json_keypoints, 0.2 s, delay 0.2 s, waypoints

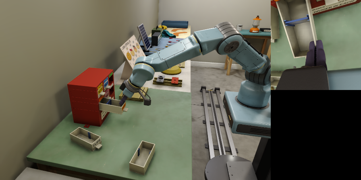R 693 346 111, 52 -2 -86, -3 -100 0, 2. Base. Camera 449 1073 552, 22 -87 -45, -97 -24 -1
{"arm": {"points": [630.8, 348.4, 213.4, 693.0, 356.7, 110.6, 692.3, 335.2, 110.7]}, "base": [0.0, 0.0, 0.000]}

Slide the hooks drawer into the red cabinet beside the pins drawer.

{"arm": {"points": [636.9, 345.8, 214.5, 698.2, 354.2, 111.2, 697.8, 334.2, 111.3]}, "base": [0.0, 0.2, 0.000]}
